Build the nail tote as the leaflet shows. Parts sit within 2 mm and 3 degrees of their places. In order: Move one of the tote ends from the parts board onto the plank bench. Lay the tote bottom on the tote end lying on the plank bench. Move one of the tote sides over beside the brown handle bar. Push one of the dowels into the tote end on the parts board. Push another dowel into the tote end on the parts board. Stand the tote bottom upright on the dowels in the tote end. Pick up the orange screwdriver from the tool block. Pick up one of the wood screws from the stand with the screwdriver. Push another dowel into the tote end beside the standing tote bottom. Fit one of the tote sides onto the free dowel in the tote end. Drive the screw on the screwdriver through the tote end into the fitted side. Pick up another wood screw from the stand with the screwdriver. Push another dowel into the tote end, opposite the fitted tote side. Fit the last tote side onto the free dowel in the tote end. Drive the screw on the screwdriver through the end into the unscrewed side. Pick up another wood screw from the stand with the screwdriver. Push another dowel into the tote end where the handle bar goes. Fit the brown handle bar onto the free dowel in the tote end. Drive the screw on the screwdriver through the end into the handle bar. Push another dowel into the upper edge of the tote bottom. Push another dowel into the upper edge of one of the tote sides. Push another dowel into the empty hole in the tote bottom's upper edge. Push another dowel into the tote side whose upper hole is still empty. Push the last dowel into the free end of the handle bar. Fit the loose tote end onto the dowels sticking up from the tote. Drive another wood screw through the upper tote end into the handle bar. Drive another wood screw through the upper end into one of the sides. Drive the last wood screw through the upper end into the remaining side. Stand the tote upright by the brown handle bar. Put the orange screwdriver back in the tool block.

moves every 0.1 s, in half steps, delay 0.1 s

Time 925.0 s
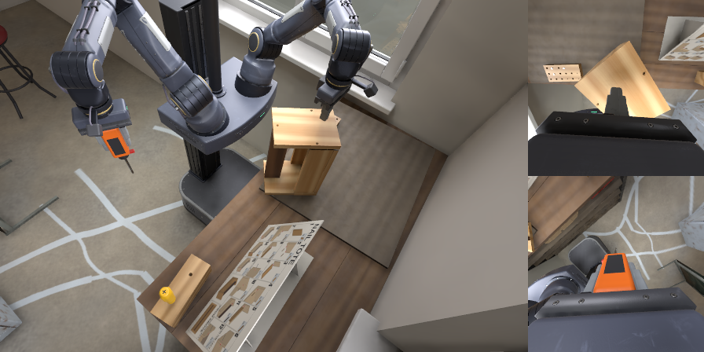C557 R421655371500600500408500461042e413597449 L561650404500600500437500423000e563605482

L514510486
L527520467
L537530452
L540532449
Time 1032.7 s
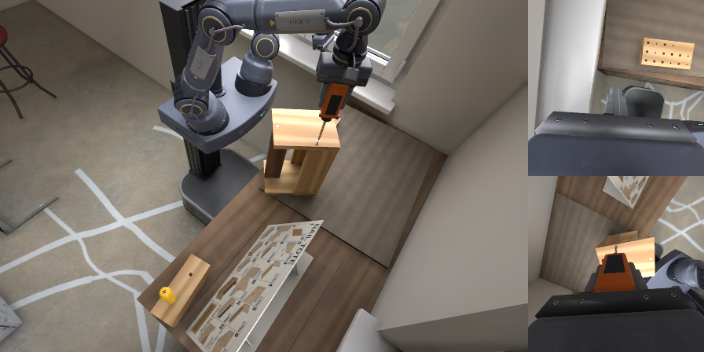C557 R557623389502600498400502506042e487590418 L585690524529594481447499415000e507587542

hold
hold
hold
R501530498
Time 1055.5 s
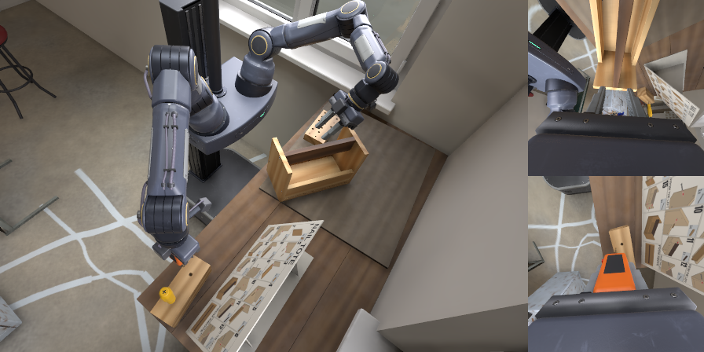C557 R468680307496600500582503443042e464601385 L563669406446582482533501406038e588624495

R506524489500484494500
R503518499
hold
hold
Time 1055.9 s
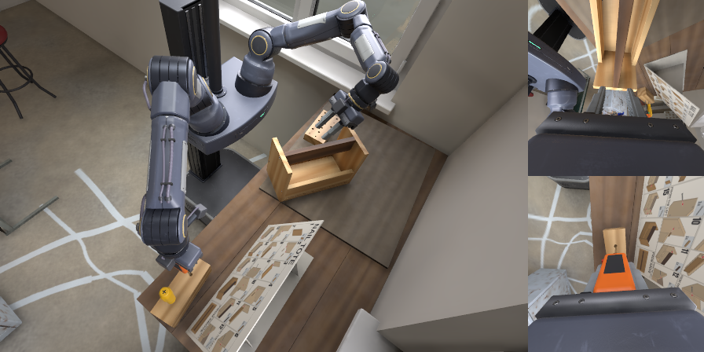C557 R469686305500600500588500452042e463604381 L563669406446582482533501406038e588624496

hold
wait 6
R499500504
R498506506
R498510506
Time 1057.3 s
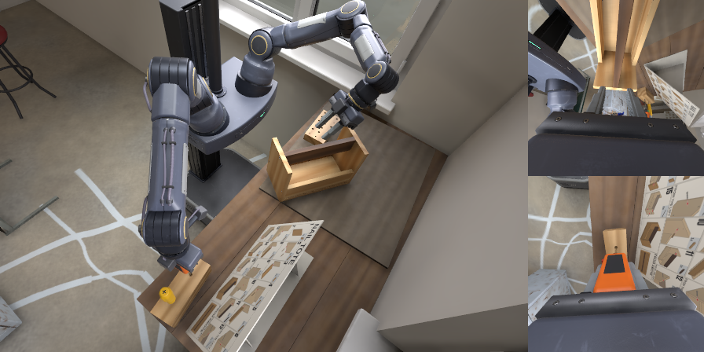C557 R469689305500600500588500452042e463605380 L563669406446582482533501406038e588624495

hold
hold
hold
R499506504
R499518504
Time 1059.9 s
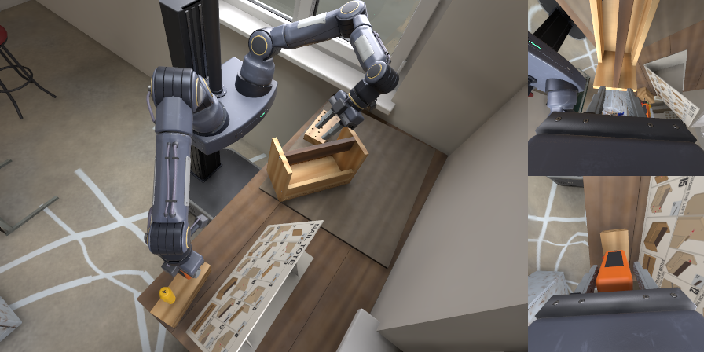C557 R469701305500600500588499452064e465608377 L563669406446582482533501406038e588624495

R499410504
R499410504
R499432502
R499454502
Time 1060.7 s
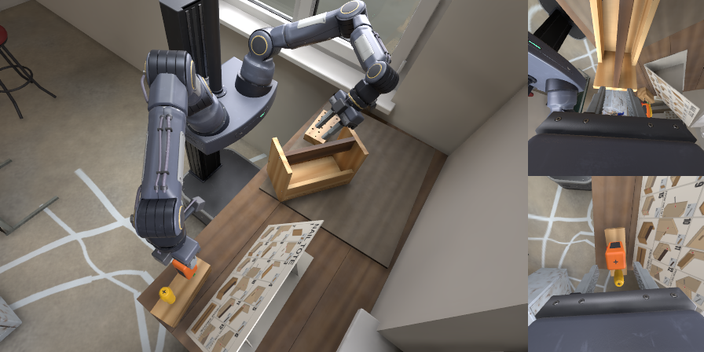C557 R469678305500600500588499452064e462603383 L563669406446582482533501406038e588624495

hold
hold
hold
hold
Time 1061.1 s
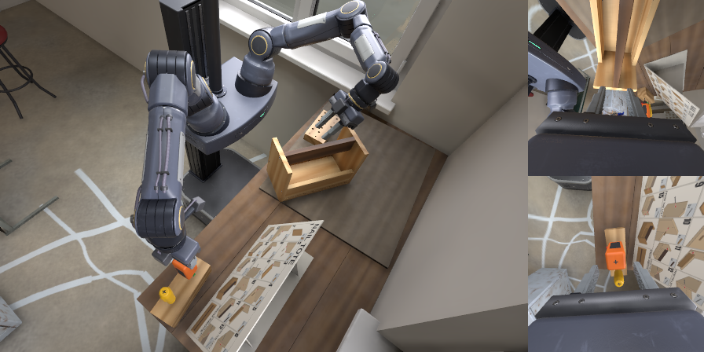C557 R469678305500600500588499452064e462603383 L563669406446582482533501406038e588624495

hold
hold
hold
hold
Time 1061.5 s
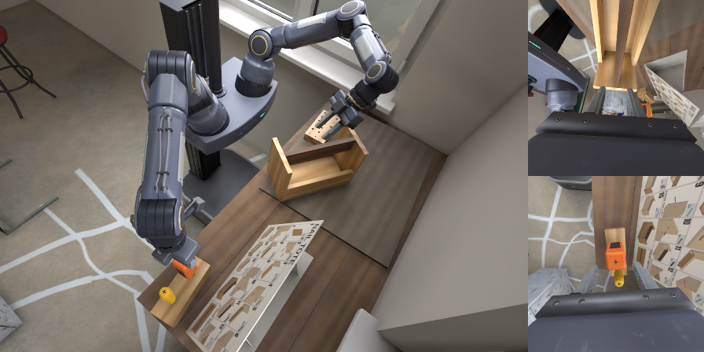C557 R469678305500600500588500452064e462603383 L563669406446582482533501406038e588624495

done
